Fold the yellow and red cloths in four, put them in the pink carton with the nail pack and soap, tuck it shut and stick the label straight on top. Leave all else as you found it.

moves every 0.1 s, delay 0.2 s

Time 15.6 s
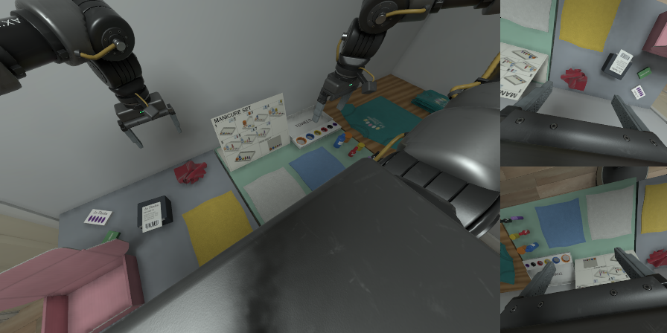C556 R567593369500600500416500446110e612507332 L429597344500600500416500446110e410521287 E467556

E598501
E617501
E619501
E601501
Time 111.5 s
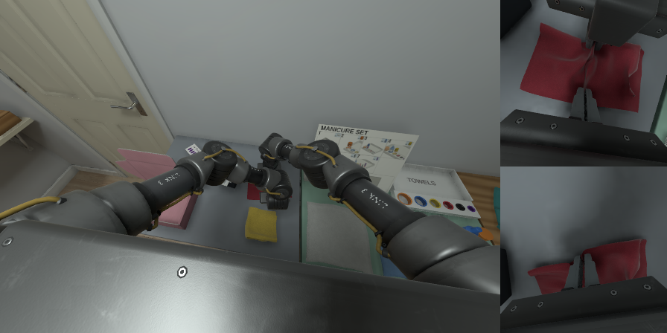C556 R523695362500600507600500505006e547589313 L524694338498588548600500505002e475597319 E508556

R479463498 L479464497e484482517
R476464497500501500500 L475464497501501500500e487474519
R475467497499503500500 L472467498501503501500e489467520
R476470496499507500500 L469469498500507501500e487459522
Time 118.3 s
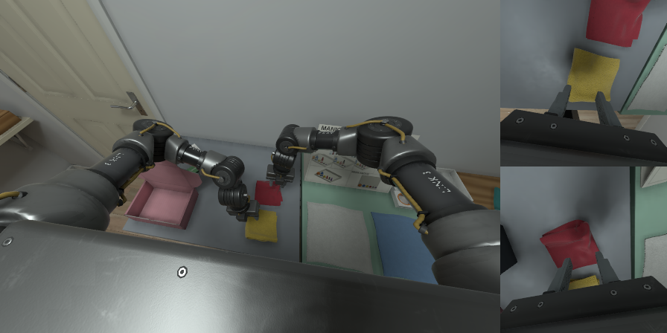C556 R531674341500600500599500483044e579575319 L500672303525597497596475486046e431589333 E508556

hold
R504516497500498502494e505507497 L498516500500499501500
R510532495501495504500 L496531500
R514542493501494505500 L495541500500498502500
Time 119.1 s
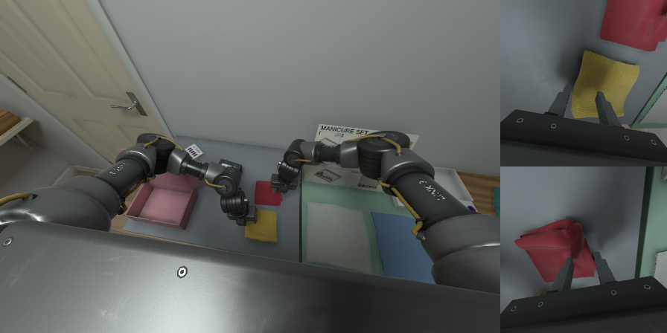C556 R536690339494600500599506491038e583583315 L498688303522597497597477489046e428598328 E508556

hold
R500500500
hold
L501499500
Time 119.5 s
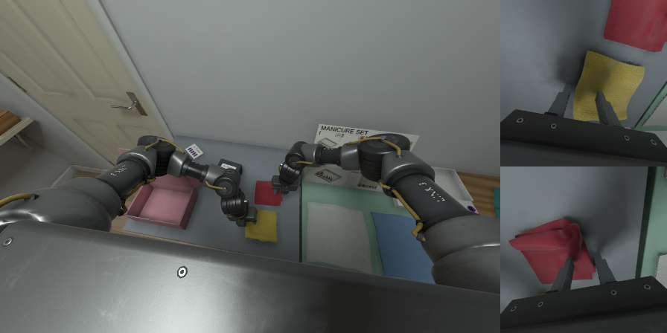C556 R536691339493600501599507491038e585585315 L498689303522597497597477489046e429599327 E508556

L502499500
L503499500
hold
hold
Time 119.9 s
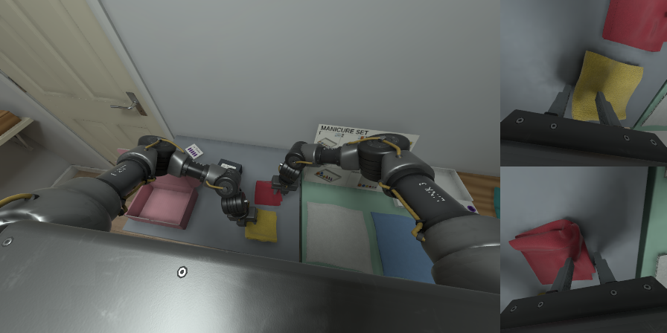C556 R536691339493600501599507491038e584585315 L499688303522597497597477490046e429599327 E508556

hold
R500501500 L500501499
R500504500 L500503499
R500506499 L500505500
R500506499 L500506500
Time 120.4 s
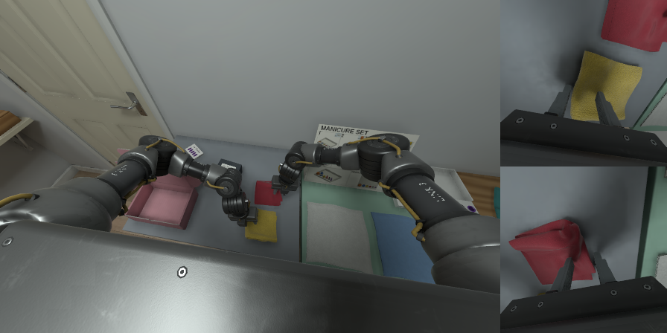C556 R536691339493600501599507491038e584585315 L499689303522597497597477490046e429599327 E508556

R500506500 L500506500
R500506500 L499506500
R500506500 L500506500
R500506500 L500507499
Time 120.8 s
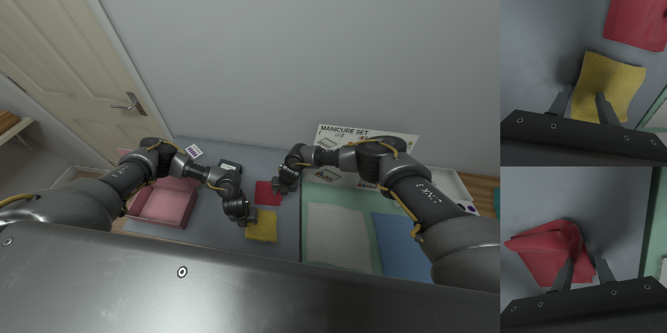C556 R536693339493600501599507491038e583586314 L499691303522597497597478490046e429601327 E508556

R500506500 L500506499
R500500500 L500499500
hold
hold
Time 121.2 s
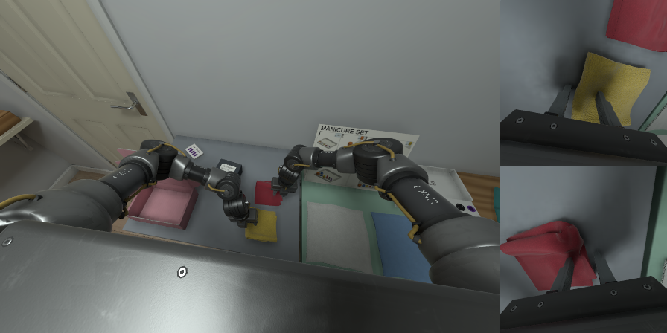C556 R536695339494600501599506491038e582588314 L499693303522597497597477489046e429602326 E508556

hold
hold
hold
R500501500 L500501500
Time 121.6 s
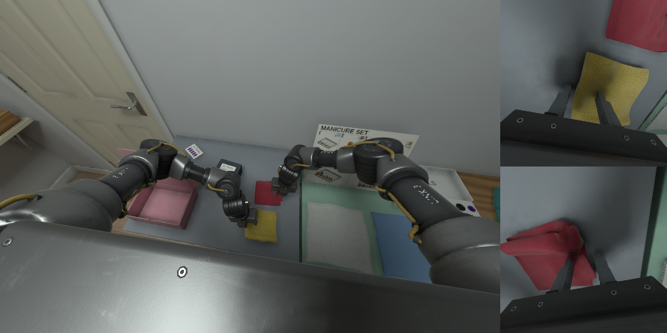C556 R536695339494600500599506491038e582588314 L499692303522597497597477490046e429602326 E508556

L500502500
hold
hold
hold
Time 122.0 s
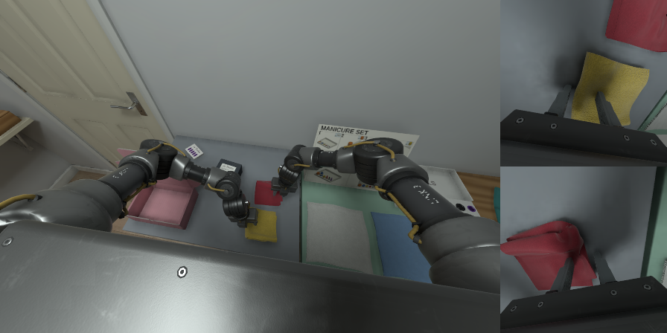C556 R536695339494600501599506491038e583588314 L499693303522597497597477490046e429602326 E508556

hold
hold
L499501500
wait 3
R499502500 L500502500
R499503500500500501493 L500504500500500500491
R498503500
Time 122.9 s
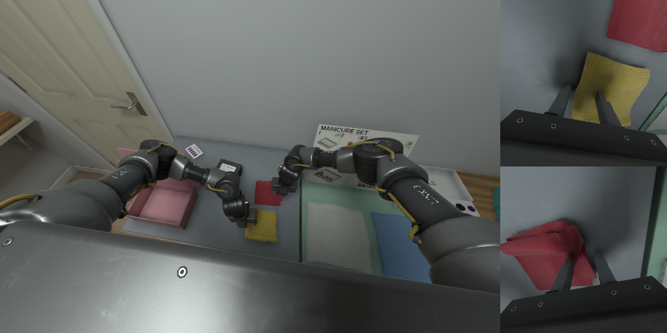C556 R536695339494600501599506491038e583588314 L499693303523597497597477490046e429602326 E508556

R496503500500500501486 L500502501500500500483
R495503500
R492502500500500501493 L499502501500500500490
R491502500
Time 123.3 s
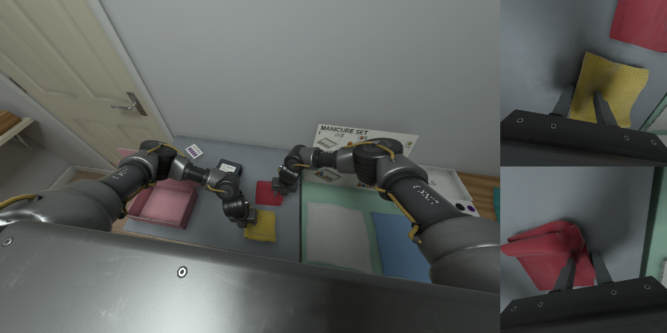C556 R536695339494600501599506491024e582588314 L499694303523597498597477489031e429602326 E508556

R494502500500500500492 L498503500500500501490
R495502501
R496503501500500500495 L499503500500500501493
R496503500500500500495 L499503500500500501493
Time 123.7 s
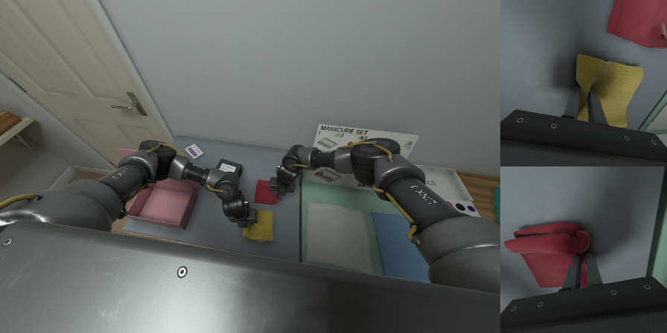C556 R534695339493600501599507491012e581588314 L499693303524597498597476489016e429602326 E508556

R496503500 L499504500500500501495
L499504501500500501495
L499504501500500500495
hold
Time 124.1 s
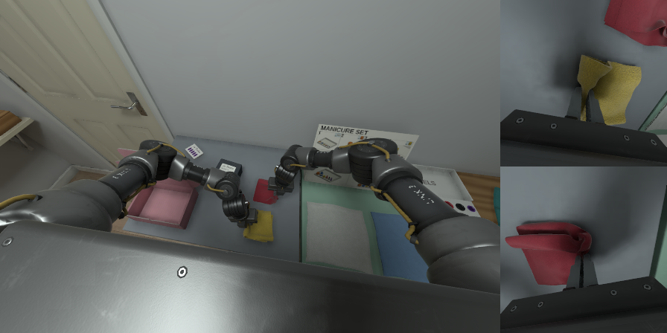C556 R532695339493600501599507491003e579588315 L499693303523597498597477489009e429602326 E508556

hold
hold
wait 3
R499500500 L500501500
R497487500 L501487500
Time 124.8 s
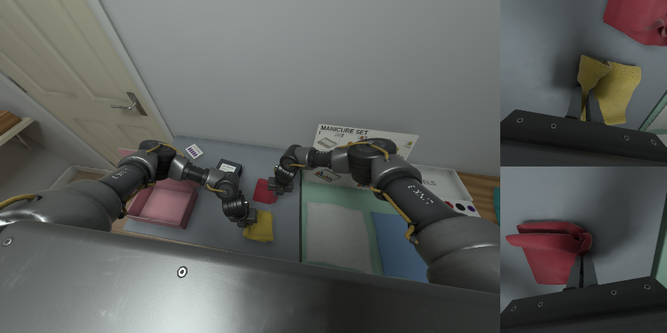C556 R532695340493600501599507491003e579588315 L499693303523597498597477489009e428602326 E508556

R494472501 L503471501499500501500
R492461502 L505459501
R492460500 L506456500
R495462498 L503457500500499501500
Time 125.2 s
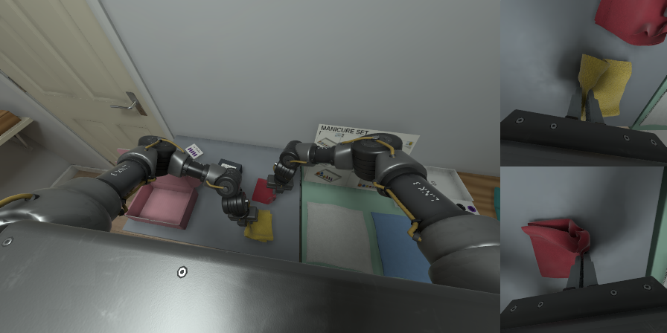C556 R530688339493600501599507491003e580585315 L500686303523597497597477489009e429599327 E508556

R499465495 L499459501
R506467492 L492461504500501498500e492471512
R513469489500500499500 L486462506500502495500e473472510
R521471484500501498500 L476463508500502491500e450476503
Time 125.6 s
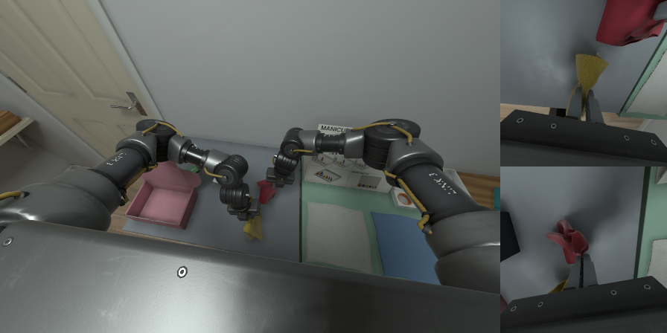C556 R529674339493600501599507491003e583576318 L501671303522597498597478490009e433589333 E508556

R526473479500501498500 L469465508501503489500
R531476477500501498500 L464467509501503487500
R533477476500501498500e531480492 L463467510501503487500
R535477476500502498500 L462467511501503487500
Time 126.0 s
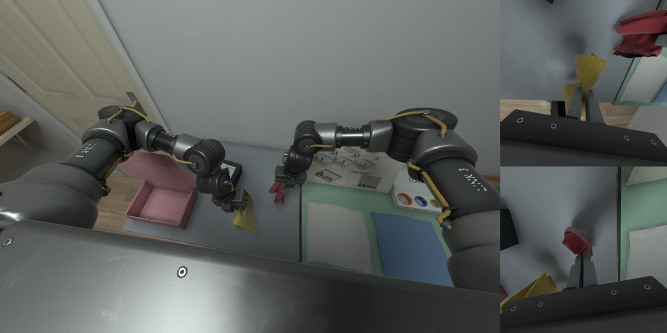C556 R538661331495600502599505490003e593568317 L490654307534594498593467486009e416579335 E508556

R534477476500501498500e530474490 L465469510501503488500
R534477475500501498500e529470489 L477480506501503492500
R534477476500501498500e526470488 L491492503
R535477476500502498500e529475485
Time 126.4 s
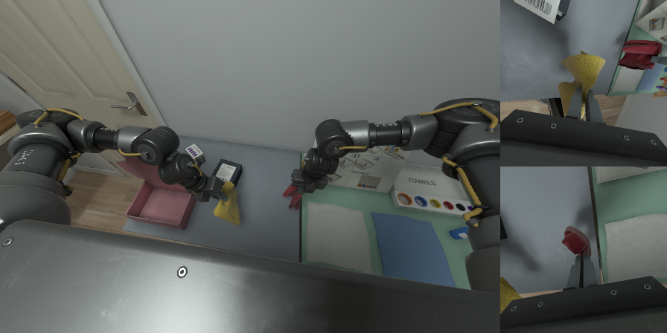C556 R552652322498600503599503489003e607560313 L475641311548588498586452482008e385572323 E508556

R534480478e528483483
R522486486499501499500 L502499500500500499500
R508494493499500499500 L500500499
hold
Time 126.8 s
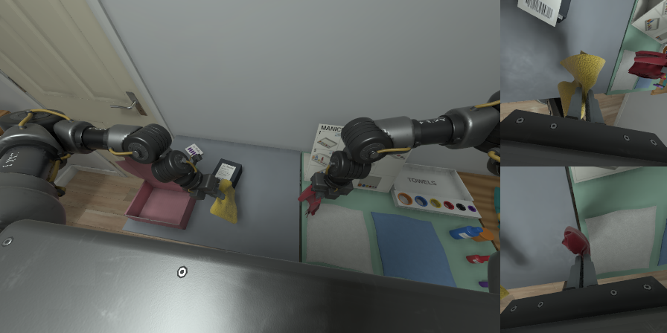C556 R564643313500600504599501487003e618549307 L474640311549587498585451481008e380570320 E508556

hold
hold
hold
R502501500
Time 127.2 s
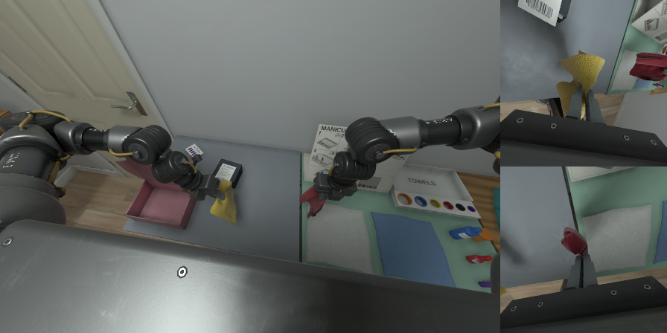C556 R566642312501600503599500487003e620548306 L475641311550587498585451481008e380571320 E508556

R503500500 L502499499
R503500500
hold
hold
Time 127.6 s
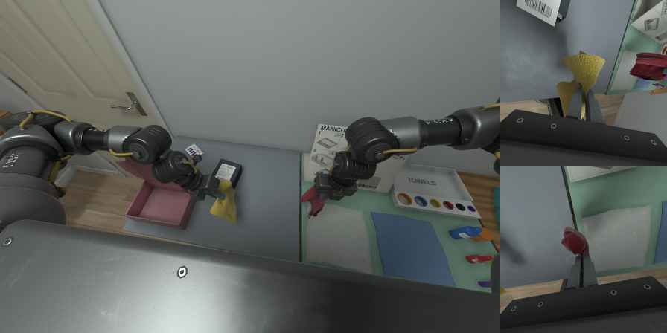C556 R566642312501600503599500487003e620548306 L475641311549587498585451481008e380571320 E508556

hold
hold
hold
hold
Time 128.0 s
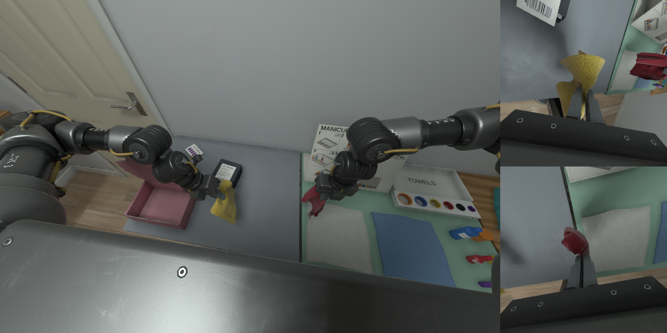C556 R566642312501600503599500487003e621548306 L475641311549587498585451481008e380571320 E508556

hold
hold
hold
hold
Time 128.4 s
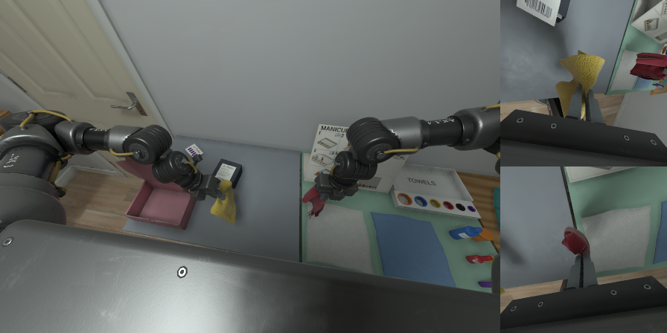C556 R566642312501600503599500487003e621548306 L475641311549587498585451481008e380571320 E508556

hold
hold
hold
hold
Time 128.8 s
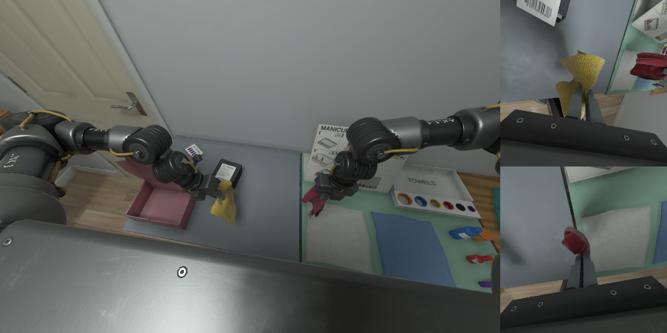C556 R566642312501600503599500487003e621548306 L475641311549587498585451481008e380571320 E508556

hold
hold
hold
hold
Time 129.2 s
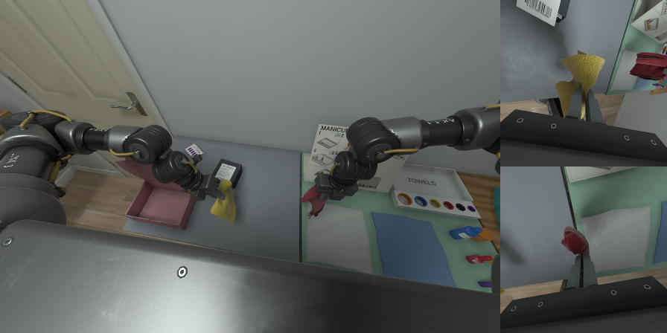C556 R566642312501600503599500487003e621548306 L475641311549587498585451481008e380571320 E508556

hold
L478498500502500499500
L455497501504500498500
L441497502505499497500
L440497502505500497500
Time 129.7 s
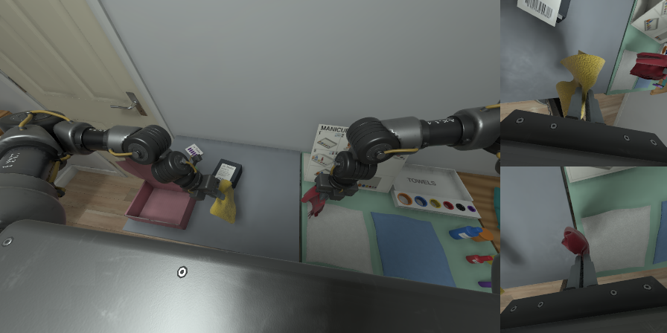C556 R566642312500600503599500487003e620548305 L472640311549587498585451481008e377570318 E508556

L442498503505500498500
L445499505504500499500
L450501507504500500500
L453503508503500500500
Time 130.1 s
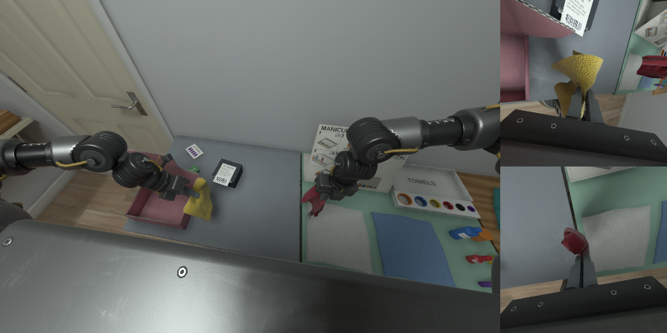C556 R567642312501600503599500487003e621548306 L449639313552585505584450478008e356564295 E508556

L456507509502500501500
L461511509502500501500
L471521507502500503500
L480530505502499505500
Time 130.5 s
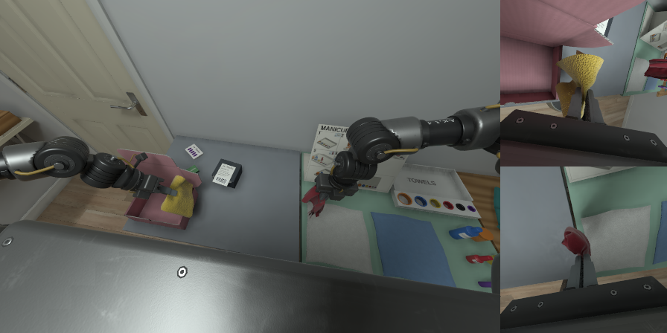C556 R566642312500600503599500487003e620548306 L429641315551585508584452477008e346558277 E508556

L490538503501499506500
L493543503501499506500e508516517
L489545503502498508500e508515517
L480543504503498510500
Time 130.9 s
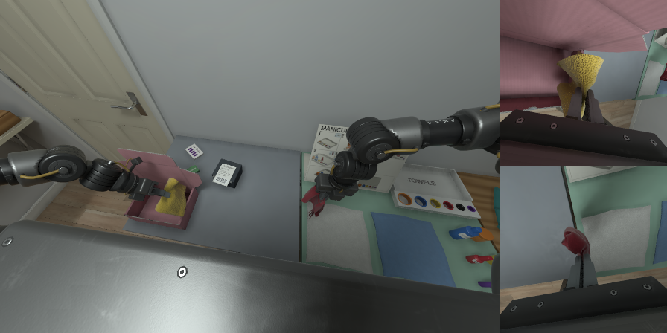C556 R566642312501600503599500487003e621548306 L420650318547588511587456477008e347559276 E508556

L472539504502498511500
L466535505502498510500
L463532505502498511500
L461530506503498512500
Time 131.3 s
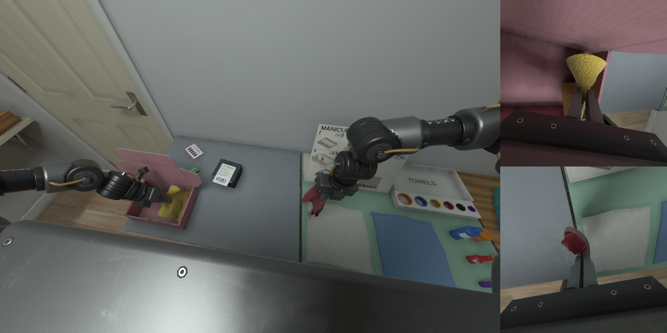C556 R566642312501600503599500487003e621548306 L413669319536592513592468478008e349565281 E508556

L460529507503497512500
L460527506502497512500
L460526506502497512500
L462522506502498511520
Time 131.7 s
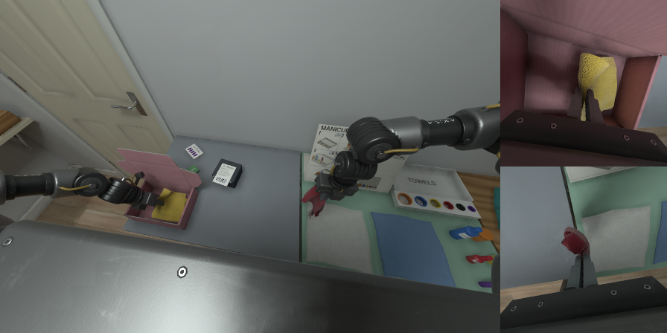C556 R566642312501600503599500487003e621548306 L398682322522596517596482480008e350569282 E508556

L474513504501498508500
L488502502
L497497500
L499496500
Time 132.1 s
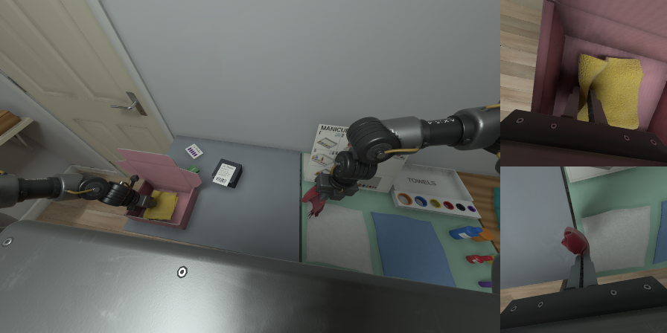C556 R566642312501600503599500487003e621548306 L384690324508598519598495483023e351572283 E508556

hold
hold
hold
L500499500
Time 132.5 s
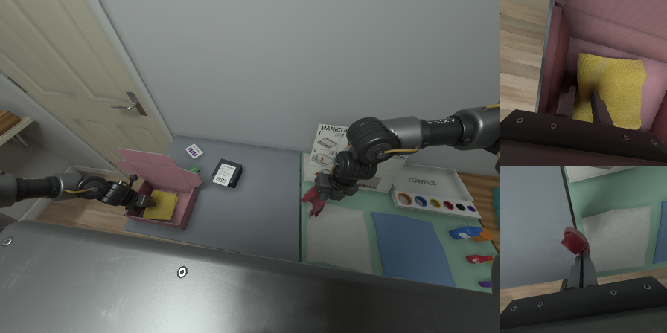C556 R566642312501600503599500487003e621548306 L383689324507598519599496483028e351571283 E508556

hold
hold
hold
hold
L499479498
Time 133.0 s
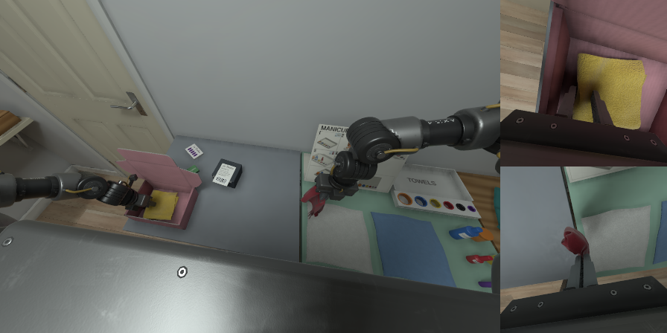C556 R566642312501600503599500487003e621548306 L383689324507598519599496483028e351571283 E508556

L498458495
L499448493
L502451490500499500500
L508460484495488500500
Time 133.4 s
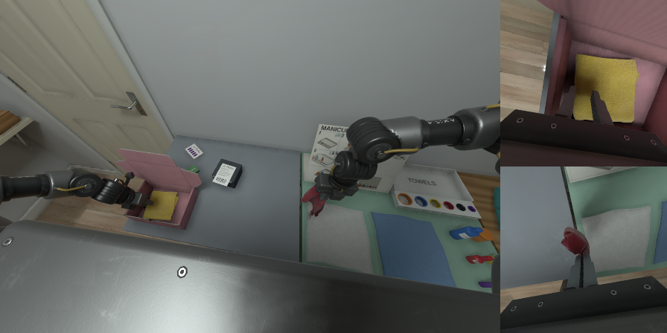C556 R566642312501600503599500487003e621548305 L382681323507598519599496483028e349566279 E508556

L515469478490476500500
L526480478489471500500
L536488481491473500500
L544495485494477500500e514514534
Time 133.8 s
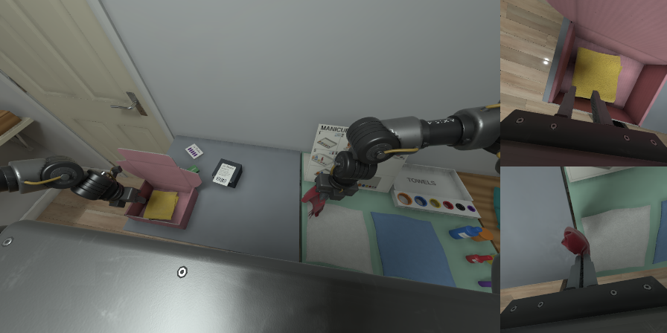C556 R566642312501600503599500487003e621548306 L385665317504599515600496499028e346559274 E508556

L549498487496479500500e520517542
L553499489497481500500
L555500490497481500500
L554501491498481500500
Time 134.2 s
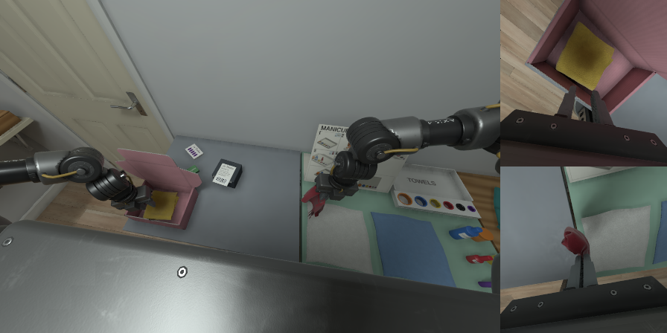C556 R566642312501600503599500487003e621548306 L401662311501600507594497533028e350563285 E508556

L554501490498481500500e550515560
L555501490497481499500e560503564
L555500491497480500500e569495566
L554500490497480500500e575494558
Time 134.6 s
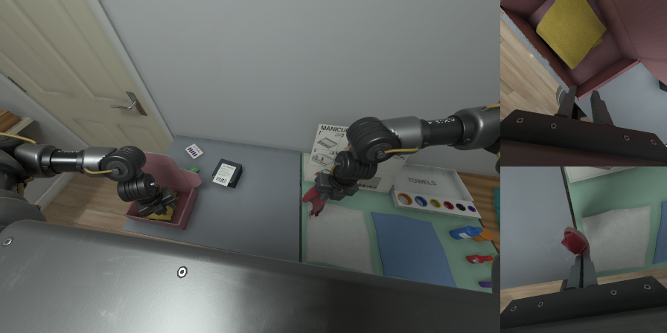C556 R566642312501600503599500487003e621548306 L423662306500600504583498556028e366572306 E508556

L550500490498482500500e573495546
L533500493498488500500e548497526
Le520498510
hold
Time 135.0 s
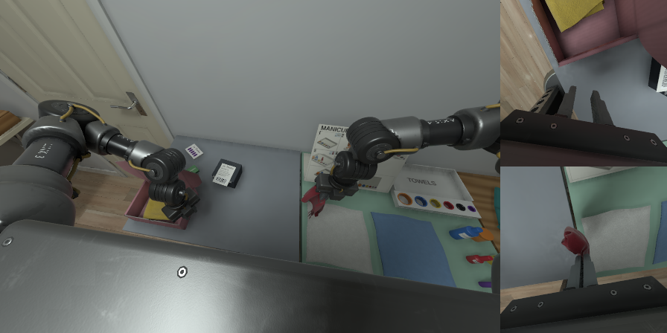C556 R566642312501600503599500487003e620548306 L444662303500600501565499576028e394570329 E508556

R498499499
hold
hold
hold
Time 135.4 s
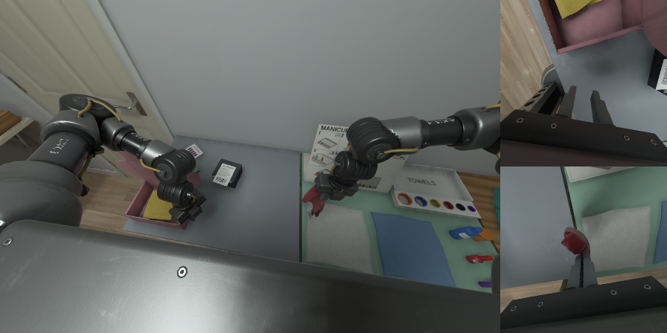C556 R566642312501600503599500487003e621548306 L448662302500600500562500579028e400570332 E508556

hold
hold
hold
hold
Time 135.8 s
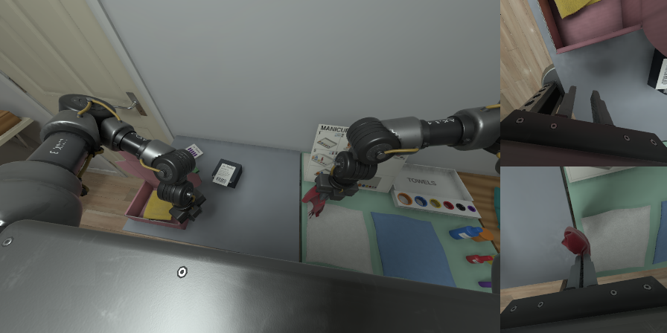C556 R566642312500600503599500487003e620548306 L447662302500600500562500579028e399570332 E508556

hold
hold
hold
hold
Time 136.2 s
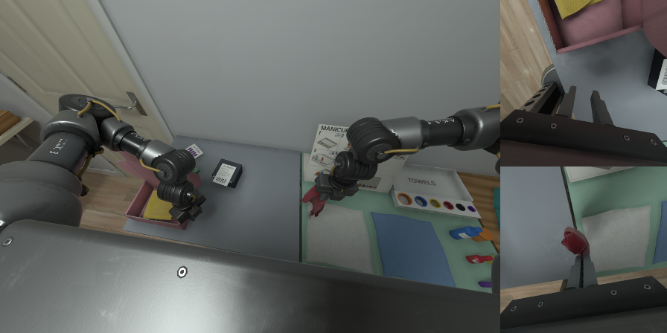C556 R566642312501600503599500487003e621548306 L448662302500600500562500579028e400570332 E508556

hold
hold
B500500499
B500500496
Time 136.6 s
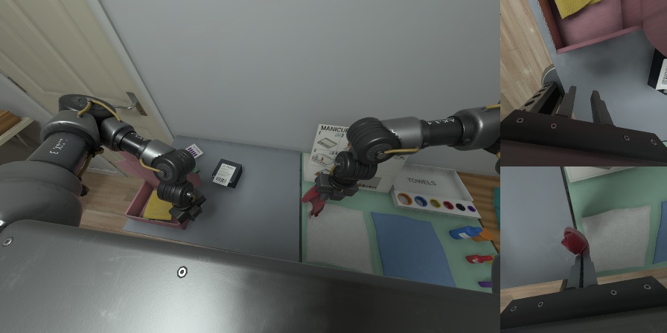C556 R566642312501600503599500487003e621548306 L448662302500600500562500579028e400570332 E508556

B499500489
B498500481
B497500474
L502499499 B497500468
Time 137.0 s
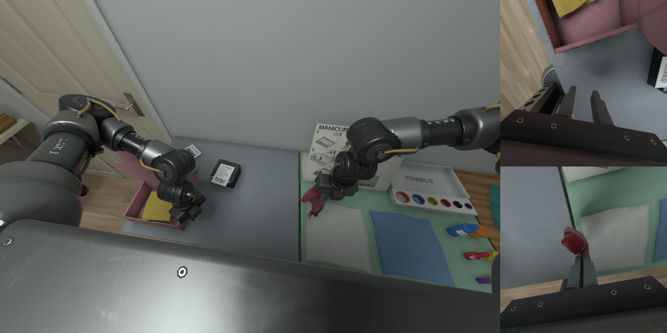C556 R566642312501600503599500487003e621548306 L448662302500600500562500579028e400570332 E508556

R501500499 B496500461
B495500455
B494500450
L500500500 B494500444
